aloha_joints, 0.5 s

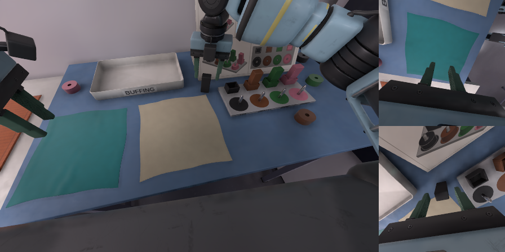R joints 126 23 -83 76 91 -98 72, 599 -124 71, 0 0 -100, -31 -95 -1, 61. L joints 133 60 -75 124 109 -106 -20, 401 266 139, 0 0 -100, -100 -5 0, 34. Torso joints 326. Base. Camera 209 -10 363, 54 -7 -84, -14 -99 0
[2.327, 1.045, -1.317, 2.169, 1.894, -1.859, -0.342, 0.31, 2.200, 0.397, -1.451, 1.334, 1.592, -1.718, 1.254, 0.55, 0.326, 0.000, 0.000, 0.000]

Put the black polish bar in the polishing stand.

[2.327, 1.043, -1.318, 2.168, 1.894, -1.859, -0.342, 0.31, 2.153, 0.402, -1.462, 1.346, 1.558, -1.680, 1.264, 0.00, 0.326, 0.000, 0.000, 0.000]
